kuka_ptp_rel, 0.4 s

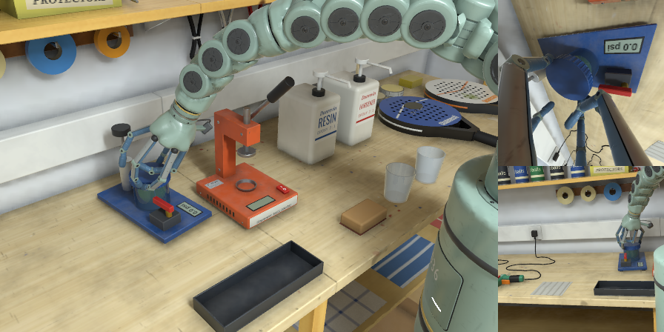R joints 60 23 -25 10 27 12 -108, 707 -250 100, 50 -5 -86, 11 99 1, 59, tips 0 -90 189, -33 11 144, 5 7 191, -5 8 192, -62 -20 192. Torso joints 239. Camera 422 599 638, 5 -87 -49, -100 -7 1

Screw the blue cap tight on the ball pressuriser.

PTP_REL {A1 -12.11, A2 -0.41, A3 5.81, A4 1.73, A5 -12.68, A6 -1.28, A7 19.02}
GRIP(44.4)
